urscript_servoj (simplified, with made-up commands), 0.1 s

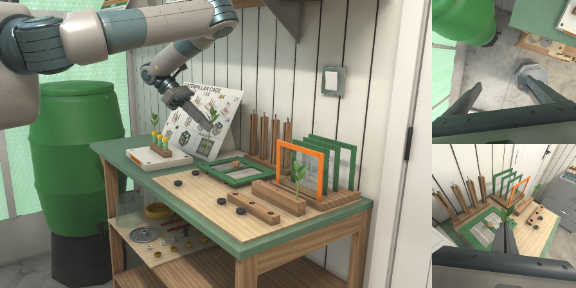R joints 105 34 -125 120 -107 108 -16, 542 -366 182, 13 -75 -65, -99 -17 0, 2. L joints 109 79 -82 128 -70 108 -127, 397 419 339, 0 0 -100, 0 -100 0, 128. Torso joints 788. Base. Camera -484 -1012 456, 83 50 -26, 52 -86 0
right: servoj([1.8242, 0.6009, -2.1858, 2.0860, -1.8637, 1.8900, -0.2860])
right: rq_move(251)
left: servoj([1.9003, 1.3740, -1.4350, 2.2413, -1.2246, 1.8838, -2.2150])
left: rq_move(0)
set_torso([0.788])
set_base([0.000, 0.000, 0.0000])

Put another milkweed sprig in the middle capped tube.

right: servoj([1.8407, 0.4337, -2.1827, 2.0872, -1.8727, 1.8493, -0.2827])
right: rq_move(255)
left: servoj([1.8983, 1.3762, -1.4361, 2.2427, -1.2265, 1.8808, -2.2164])
set_torso([0.789])
set_base([0.000, 0.000, -0.0001])
